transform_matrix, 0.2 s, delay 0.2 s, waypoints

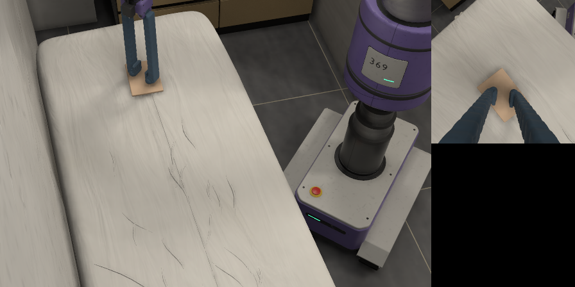R 450 -656 27, 1 0 -100, 0 100 0, 35. Camera 1551 235 1517, -52 -30 -80, -51 86 2
matrix: -1.000 -0.001 0.009 0.450 -0.001 1.000 -0.001 -0.656 -0.009 -0.001 -1.000 0.027; gripper: 0.035

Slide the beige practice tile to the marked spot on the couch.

matrix: -1.000 0.000 -0.001 0.450 0.000 1.000 0.000 -0.656 0.001 0.000 -1.000 0.037; gripper: 0.075
